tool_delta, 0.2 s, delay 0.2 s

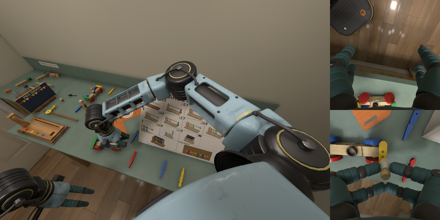R -228 541 237, 0 100 0, 100 0 1, 10, tips 19 -12 109, 19 13 109, -19 6 108, -19 -6 108. L -344 542 35, 0 100 0, -100 0 6, 105, tips 19 63 131, 19 -59 133, -19 -63 131, -19 64 131. Base. Head -32 50. Camera 618, 0 77 64, 100 0 0

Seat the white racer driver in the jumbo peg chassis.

R501503500500500500490t500503499i500496498m500498499r500502498 L498497500500500500500t500500500i500500499m500500500r500501500 B514533486
